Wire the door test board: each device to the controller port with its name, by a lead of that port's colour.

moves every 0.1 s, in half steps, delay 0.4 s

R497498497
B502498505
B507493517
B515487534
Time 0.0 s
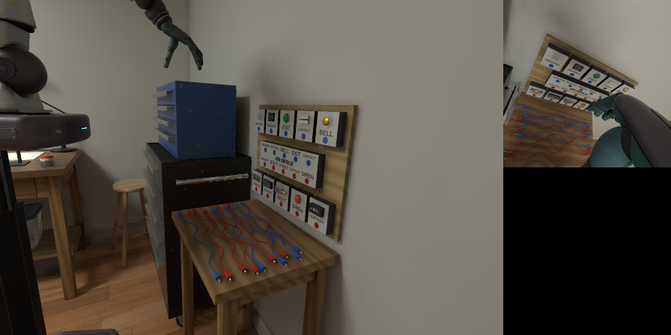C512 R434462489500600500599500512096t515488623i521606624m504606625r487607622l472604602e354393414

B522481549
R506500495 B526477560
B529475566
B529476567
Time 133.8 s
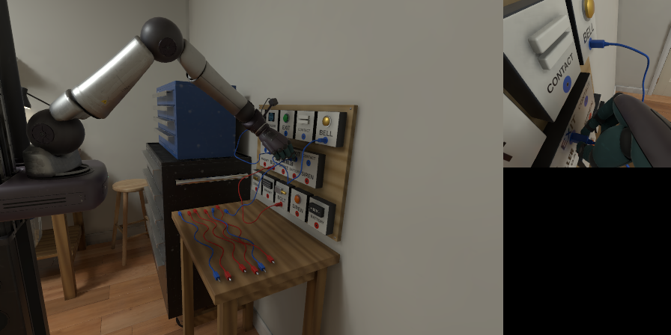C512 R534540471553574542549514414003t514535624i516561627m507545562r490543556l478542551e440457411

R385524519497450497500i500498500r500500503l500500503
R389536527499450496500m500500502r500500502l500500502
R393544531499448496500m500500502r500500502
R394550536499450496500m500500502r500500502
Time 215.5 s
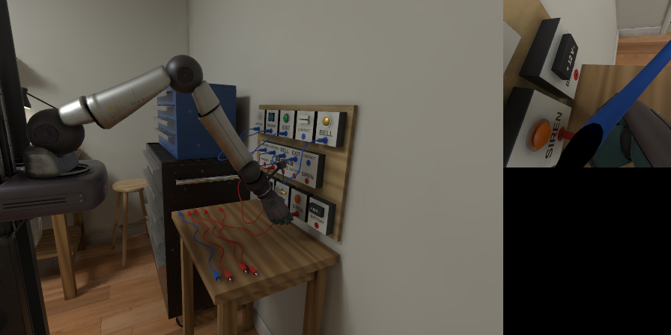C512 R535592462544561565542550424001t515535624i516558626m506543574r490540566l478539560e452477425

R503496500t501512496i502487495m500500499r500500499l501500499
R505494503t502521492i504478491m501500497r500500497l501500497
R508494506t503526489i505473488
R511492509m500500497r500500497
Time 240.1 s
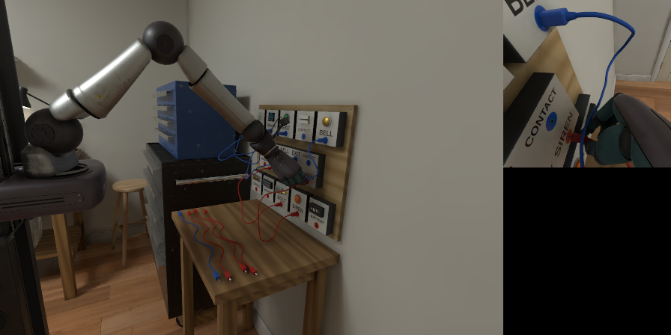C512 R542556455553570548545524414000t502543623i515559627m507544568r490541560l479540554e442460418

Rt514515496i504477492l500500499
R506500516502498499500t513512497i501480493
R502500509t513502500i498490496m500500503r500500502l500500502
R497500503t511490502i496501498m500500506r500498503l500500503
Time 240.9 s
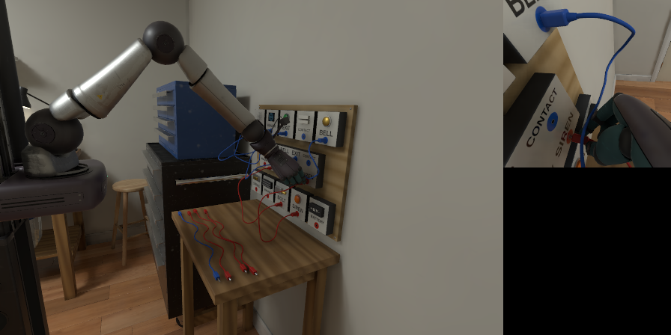C512 R542556455553570548545524414000t502540622i517558627m507543570r490541561l479540556e442460418

Rt501500501i499500501r500500502
Rt498502500l500499501
Rr500501501l501499501
Rt499501500
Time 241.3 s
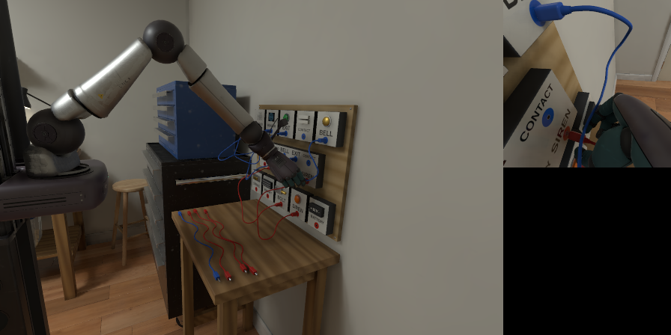C512 R540557454553570549546525415013t518527624i515566625m507543574r490540565l478540558e441459418

hold
hold
hold
hold
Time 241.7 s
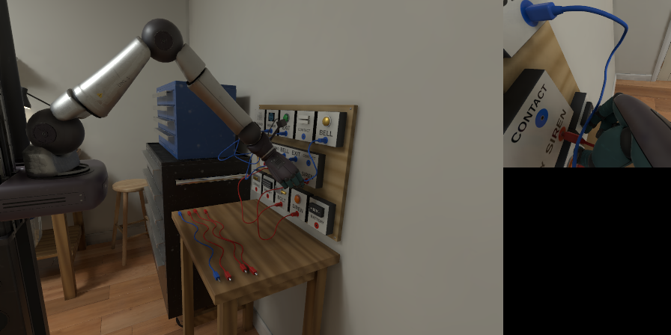C512 R540558454553570549546525415011t516528624i515565626m507543574r490540566l479539559e440459418

hold
R496498501t500505500i501494500
R493498504
Rt500505500i501493500
Rt500505500i501493500
Rt499505500i500498500
R497498500t500505500i500499499
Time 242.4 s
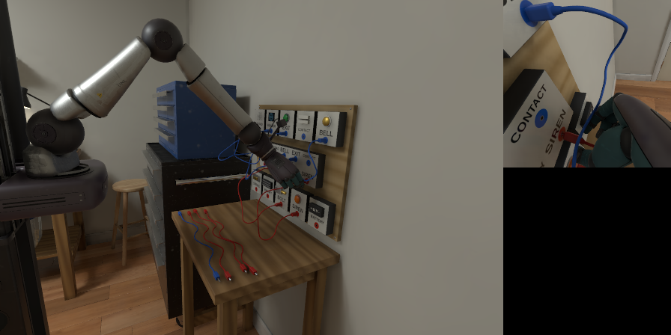C512 R540558454553570549546525415007t515530625i515562626m507543574r490540566l479539560e440458418

Rt500504499i501492498
Rt501509497i502486496m500500498r500500498l500500498
R499498498m500500497r500500497
Rl500500497
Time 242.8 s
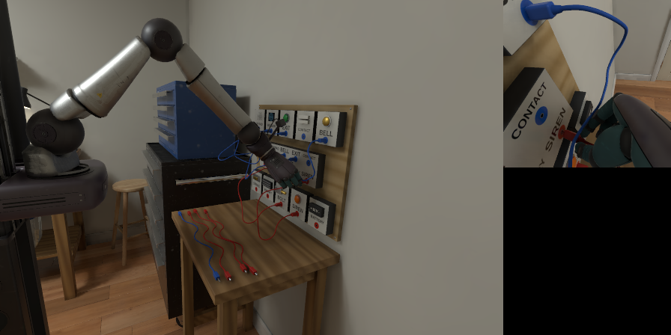C512 R539557454553570549546525415001t515535625i516559627m507543574r490540566l479539560e440458418

R503496500t500508497i502490497m500500497r500500497
R506496500t500509497i502488496l500500498
R507496502t500511496m500500498
R510494505t501512496i503487495m500500498r499501498l500501499
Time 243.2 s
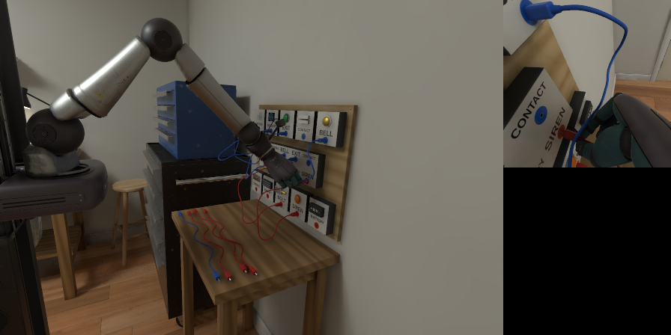C512 R539558454553570549546525415000t516537624i516555626m507543572r490540564l479540558e440458418

R512494511t501513495i503486494l500501499
R514494517t501514495i503484494m500501498l500501499
R517494523t501515495i502483493r500501498l500500499
R518494527i502481493l500500499
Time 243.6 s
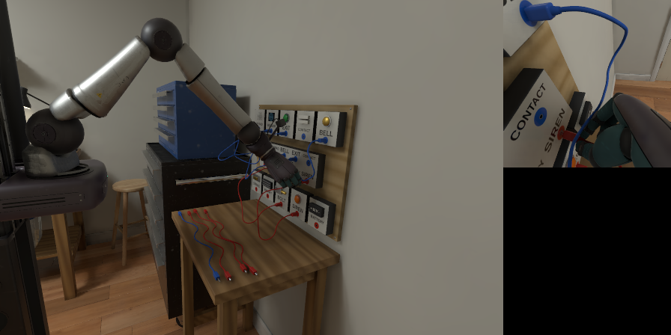C512 R539557453553570548546525414000t515537624i516554626m507543569r491540562l479540556e440459418

R522494529t502516494i503480492m500500499r500501498l500500498
R522496529t503517494i504478491m500500498
Rt501519492i500478490r500501499
Rt502520492i502477490r500501499
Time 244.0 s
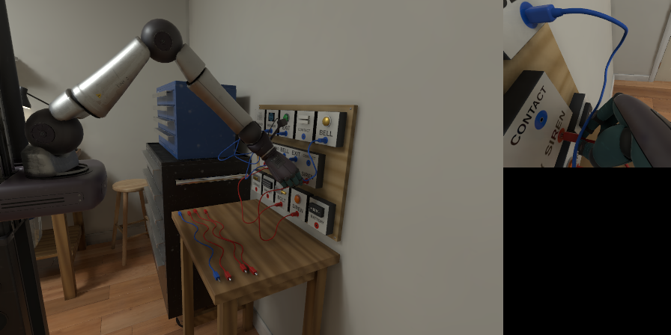C512 R540557453553570547545524414000t514539624i516555626m507544567r490541560l478541554e441459418

Rt504521491i505476489m500500499l501501499
Rt504522491i505474488m500500499r500500498
hold
hold
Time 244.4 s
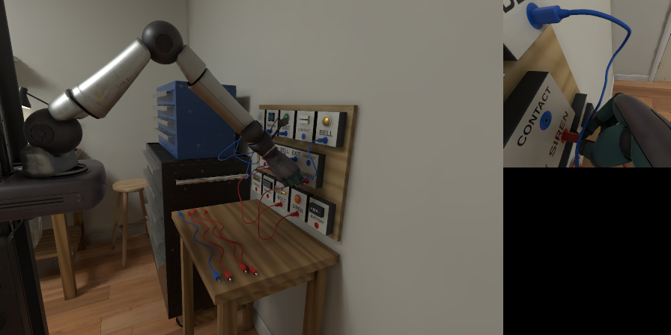C512 R541557454553571547544524414000t514539624i516554626m507544565r490542558l478541553e442460418

R509498513502498499500t504520492i505476489l499500500
R498498501500500500500t503508496i502490495m500499504r500499504l500499502
R486494493t502495500i500505499m500500506l501498506
R471488485500502500500t501490500i499510499m500499508r500498508l501498507
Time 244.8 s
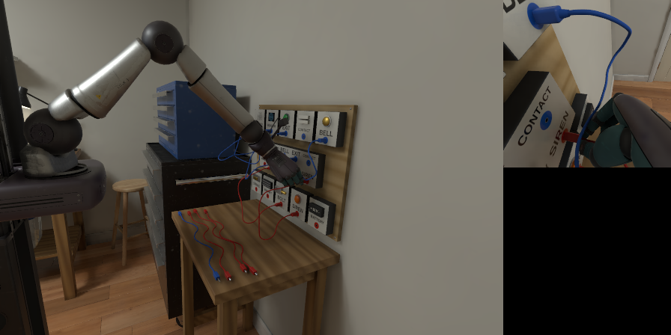C512 R541557454553571547544524414000t514539624i516554626m507544564r490542557l479542552e442460418

R449474475499506498500t501489501i499510499
R432460464497510497500t500492501i499509500m500499504r500499505l500499502e445448500
R414446458497520497500t500498500i499503500m499500502r500500502l500500501e429438503
R403440454496528495500
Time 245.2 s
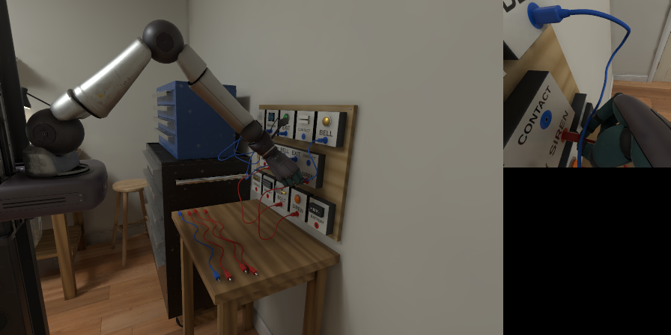C512 R540556454553571547544524413001t515536623i516559625m507544570r490541561l479540557e440458418

R395448448493538495500t500501500
R389464445492542497500i500499500
R392494442490546498500
R400522441490548498500
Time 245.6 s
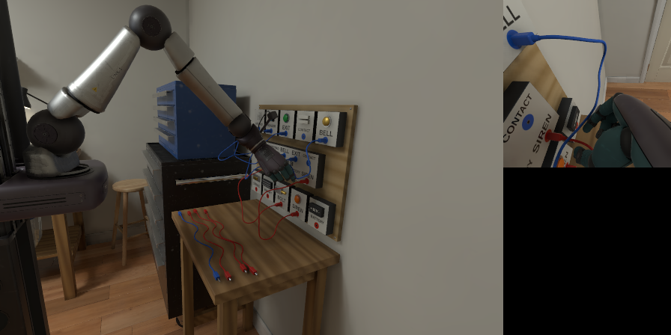C512 R528549448558570540536522409011t515529624i515566625m506543574r490540566l479539559e430449418

R411554442490550498500
R424576442489550496500
R436596441489548499500
R448608442489548499500
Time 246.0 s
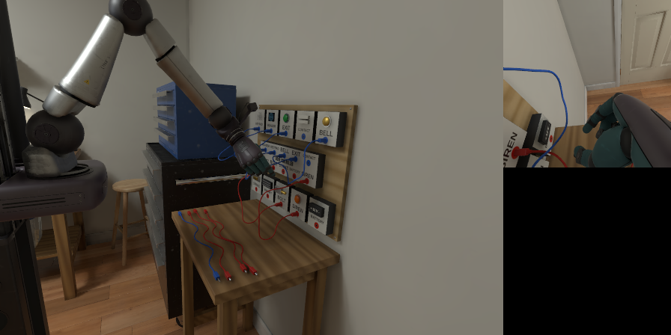C512 R511546438567571522514518403010t515529624i515565625m506543574r490540566l479539559e421443420

R458614444489548499500
R466618448489548499500
R475620453490548501500
R482618457491548502500
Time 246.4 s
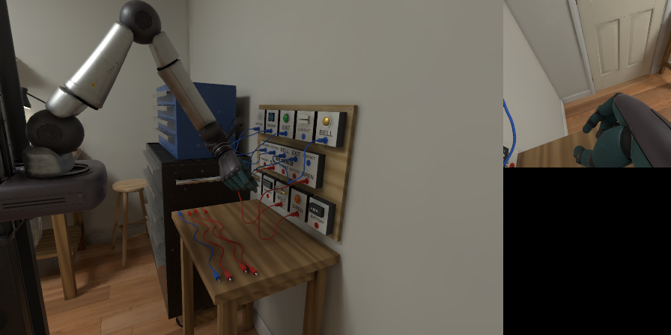C512 R500560428571571499487512402010t515529624i515565625m506543574r490540566l479539559e427449427

R492612462490546503500
R501606467490544503500
R509598474493538504500
R515588477494532502500
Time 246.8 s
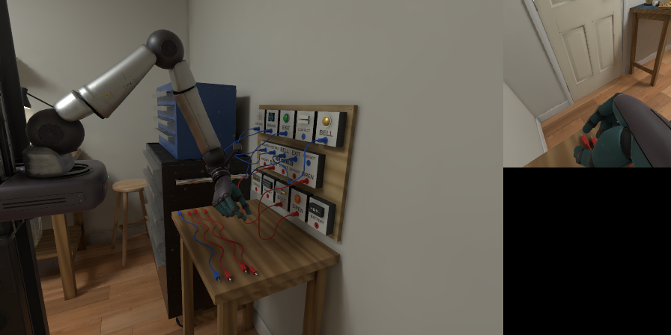C512 R496579420567570476461506408010t515529624i515565625m506543574r490540566l479539559e440465434

R517572480496522501500
R517554483
R512534487500506500500
hold
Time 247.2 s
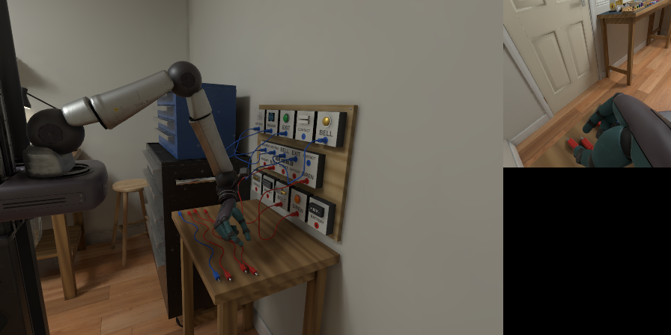C512 R497596415559569458441501419010t515529624i515565625m506543574r490540566l479539559e450483437

hold
hold
hold
R505500496504512505500
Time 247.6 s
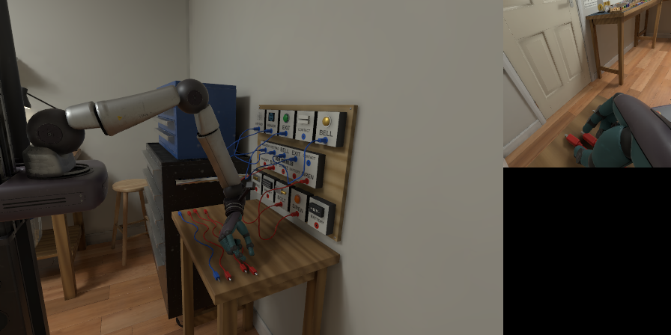C512 R499603412556569454437500423010t515529624i515565625m506543574r490540566l479539559e454491436

R509502489509524508500
R515504484512532511500
R517506483512536511500
R517506483512538511500
R515508484512536511500
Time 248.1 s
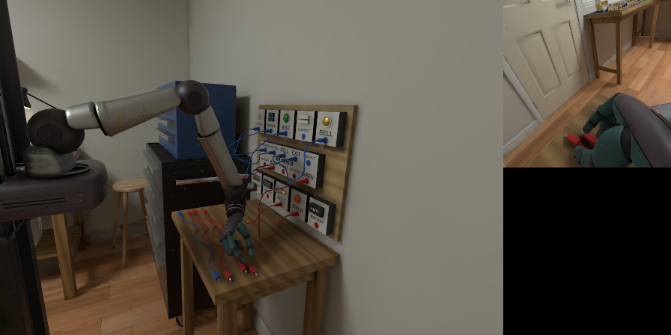C512 R499604412552571453433500426010t515529624i515565625m506543574r490540566l479539559e455492434

R512514487509526508500
R507522489
R503524495
R500522494
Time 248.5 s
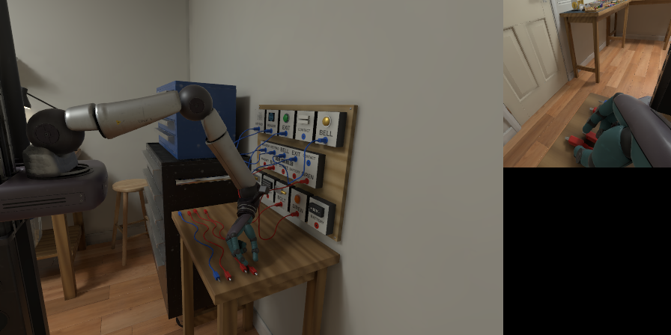C512 R502605409538577448419500441010t515529624i515565625m506543574r490540566l479539559e458497427

hold
hold
Ri499503501
hold
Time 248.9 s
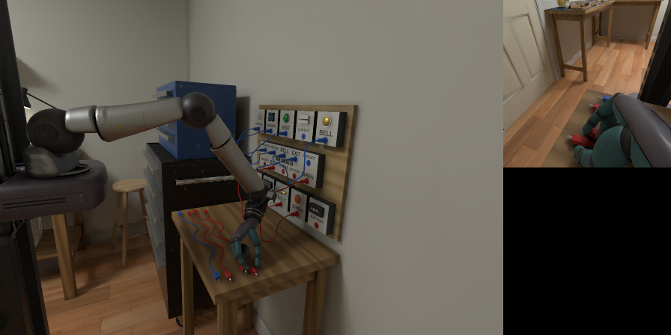C512 R503608408533579448416500446009t515529624i516563625m506543574r490540566l479539559e460501425

Ri498504501
Ri498505501
R498504501i498505502
R501504502i498506502
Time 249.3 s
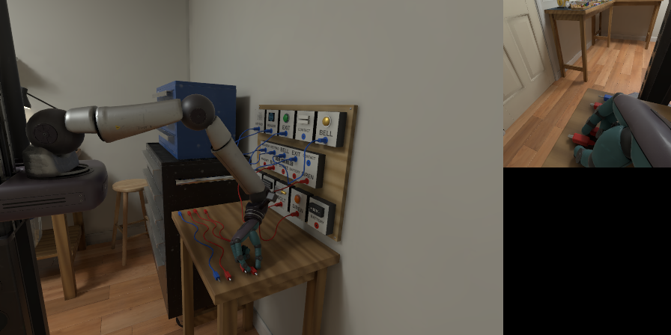C512 R503609407533579448416500446008t515529624i516562625m506543574r490540566l479539559e460502425

R503504503
R504506502i498505501
Ri497505500
hold
R498504501
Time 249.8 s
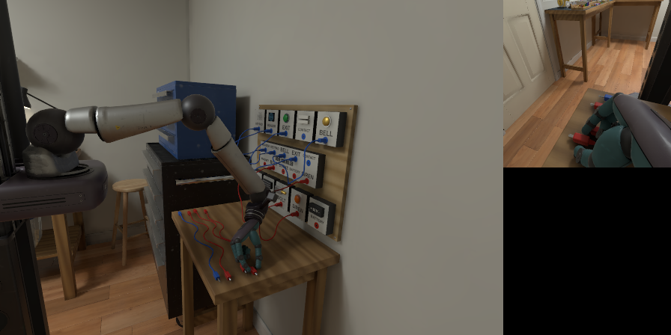C512 R503609407533579448416500446009t515529624i516564626m506543574r490540566l479539559e460502425

Ri498502500
hold
hold
Rt499504500i500494500
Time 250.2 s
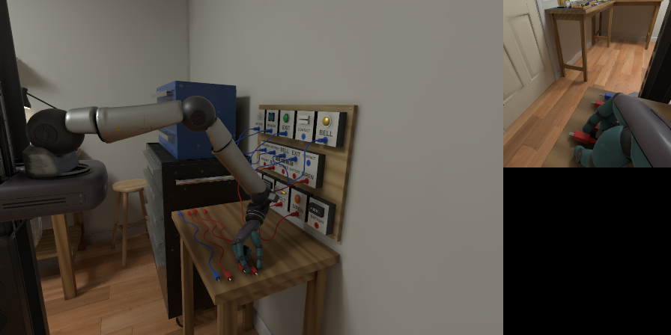C512 R504609408533579448416500446010t515529624i515566626m506543574r490540566l479539559e460503425

Ri501494500
Rt500504500i501493499
Rt500504500i501492499
Ri501494500
Rt499504500
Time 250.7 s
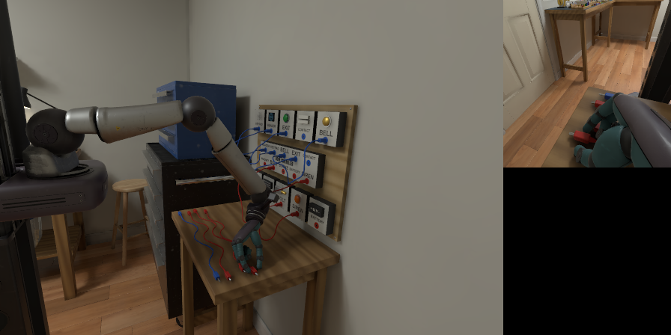C512 R504609408533579448416499446007t515532624i515564626m506543574r490540566l479539559e460503425

Rt499503499i500497499
Rt500511496i501489495m500500498r500501498l500500498
Rt501518493i503482492m501500497r500500497
Rt501520492i503482492l501500497
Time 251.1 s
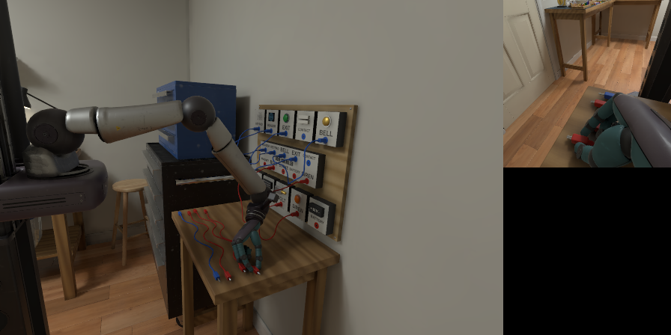C512 R504609408533579448416500446002t516534625i516558626m506543574r490540566l479539559e460503426

R494490500t501521492i503482492m500500497r500500497
R490470501502496499500m500500497r500500497l501501498
R475448508502488496500t500513496i502487496m500500497l501501498
R453434519505478493500t500508498i501492498m500500497r500500497l500500498
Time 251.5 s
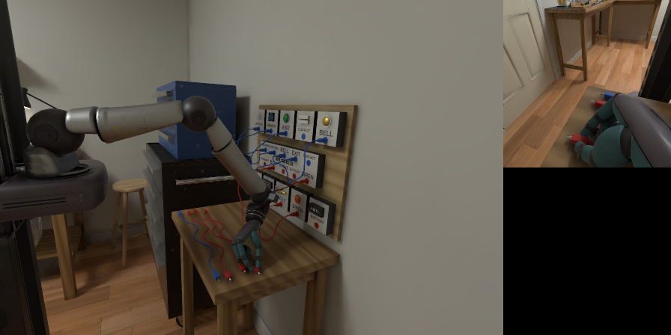C512 R504609408533579448416500446000t516535624i516556625m506544572r490540563l479539557e460503425

R431430533506468492500m500500497l500500498
R416432546508462491500m500500497r500501497l500500498
R410434558511456491500t501511497i502490496m500500497l500501498e435382532
R412434573512454490500t501513496i502488495m500500497r500501498l500501498
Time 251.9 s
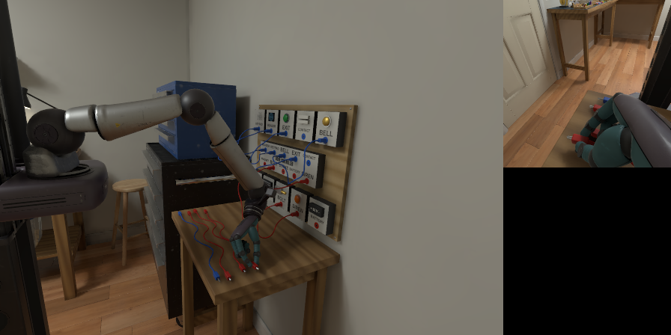C512 R501603409537579451419502442000t516535624i516557626m507544568r490540560l479540555e458494426

R421432586513456491500t502515495i503486494
R430432597512458492500t502517494i503484494m500501498r499501499l500501499
R441436606513458494500t502519493i503482493r499501499
R449440612513460494500t501513496i501488496l500501499
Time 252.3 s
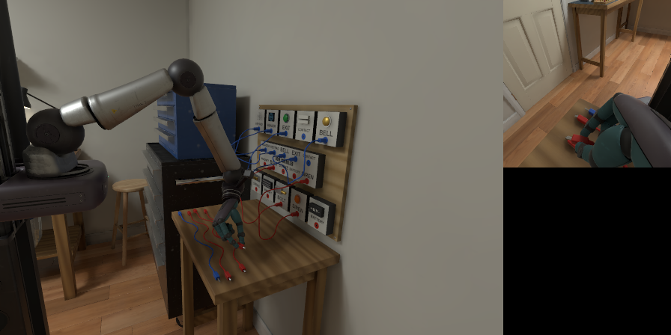C512 R488592419551579465435510425001t515535624i516557625m507544565r490541558l479541552e448474430

R455446620512460495500t502510497i501490496r500501499
R461450623512462495500t501508497i501492497
R467458628513462497500
R471464630513462497500
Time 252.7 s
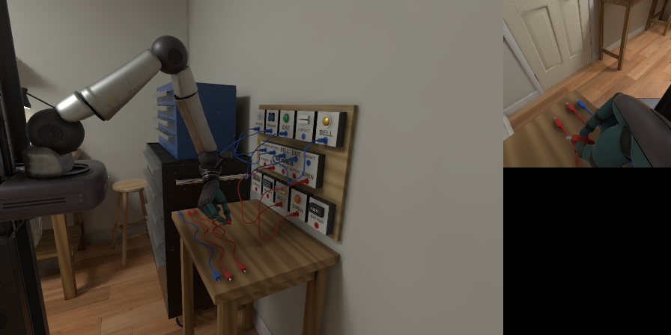C512 R479582436561578485455518413001t515535624i516557625m507545563r490542556l478542551e437461434

R476472631514462498500r500501500
R480478633514462498500
R487486635514462498500
R495492636513462500500
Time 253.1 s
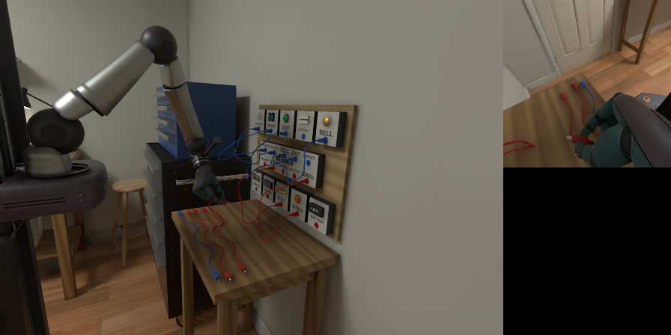C512 R474575455564577501472524407001t516535624i516557625m507545563r490543556l478542551e431457437

R504496636514460501500
R514500636514460501500
R527504633515458503500t502510497i502491497
R540508629515458503500t502512497i502489496
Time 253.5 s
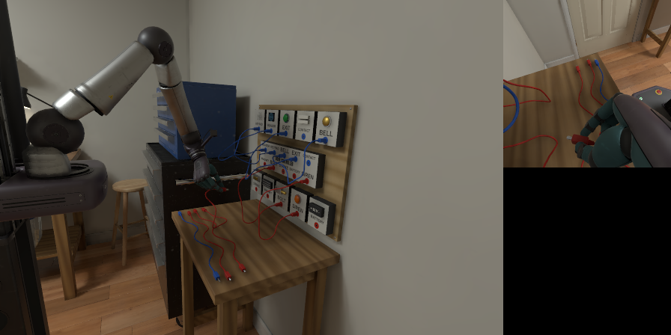C512 R471572481561576522495532405001t516535624i516557625m507545563r490543556l478542551e427457443

R553520620515456503500t502514496i502487495
R565536613517456504500t502516495i502485494
R573552598515456505500t502518494i503483493
R577566581514460504500t503520493i504481492
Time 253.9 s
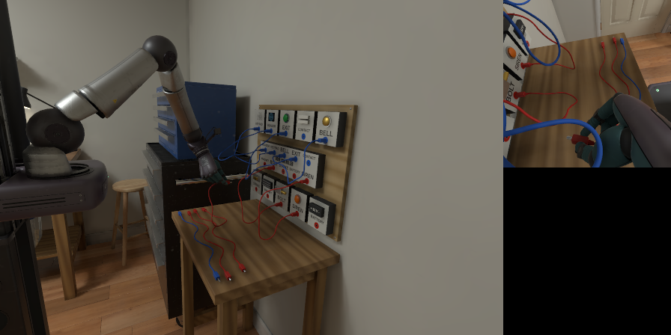C512 R474573504553574541515539409001t516535624i516557625m507545563r490543556l478542551e429462448

R576568564511468504500
R571560550508478503500t503519493
R564544538506486500500i496480490
R553528528503492500500t507517493i495479490
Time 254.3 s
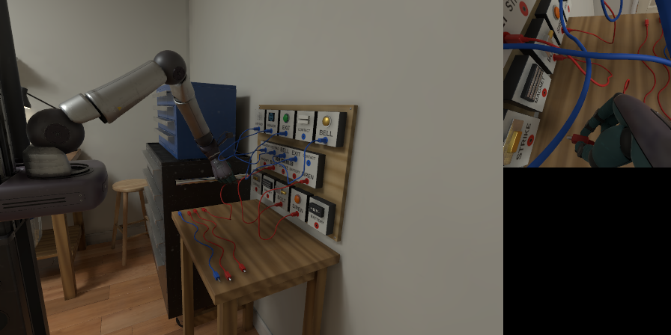C512 R485580522539571558535547419000t516536624i518557625m507545563r490543556l478542551e436473451

R538514517
Rt510515494i497483492
R510500502t507511497i501492497
Rt502509497i501494498
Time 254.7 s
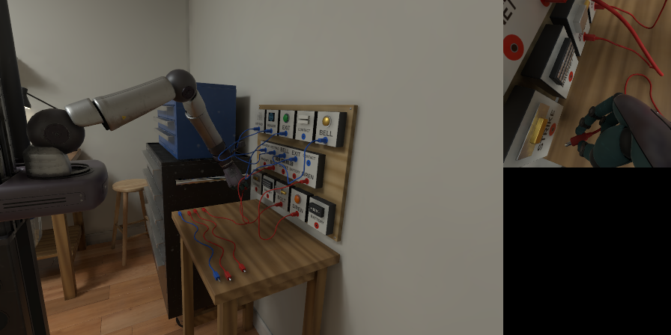C512 R495588530532570564542550424000t512537624i522556625m507545563r490543556l478542551e442485452

Rt498509498
Rt498508497i501492497
hold
hold
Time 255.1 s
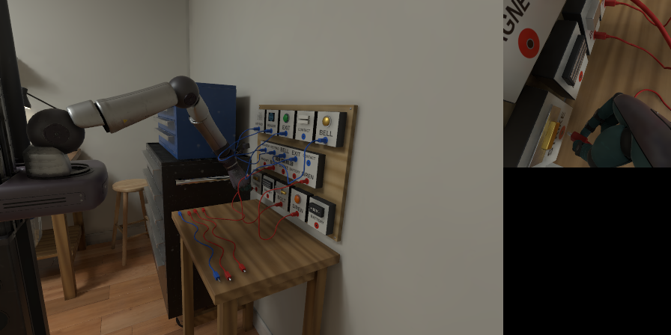C512 R498589531532570564543550425001t520535624i516557625m507545563r490543556l478542551e443487453

hold
R499498496
hold
hold
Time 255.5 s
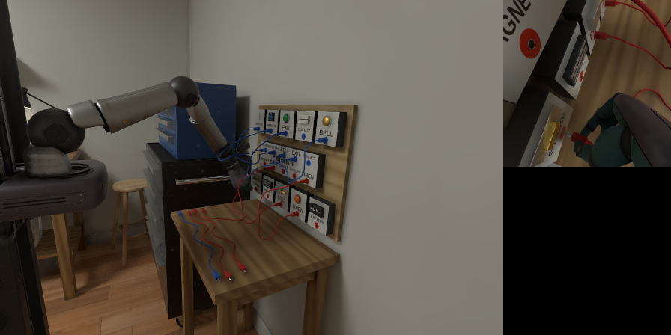C512 R498589531532570564543550425001t518535624i516557625m507545563r490543556l478542551e443487453

hold
R506500498502492499500
R510502499502486499500t499508498
R514504501502486499500
R510506502
R508506503
